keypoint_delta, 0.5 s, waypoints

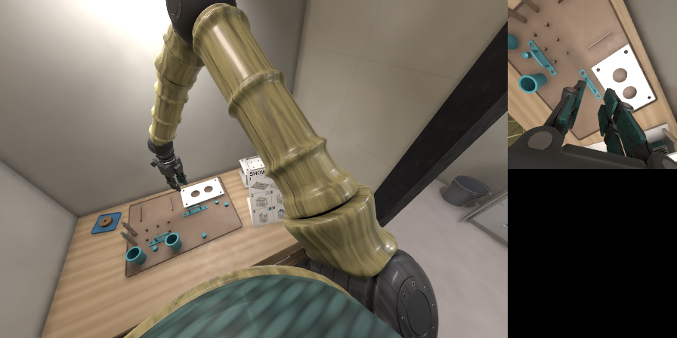R -358 605 540, 0 100 0, 40 0 91, 33. Base. Head -36 43. Camera 828, 0 68 73, 100 0 0

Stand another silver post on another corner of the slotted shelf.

R347510402492501503505501496 B500500500 E501500
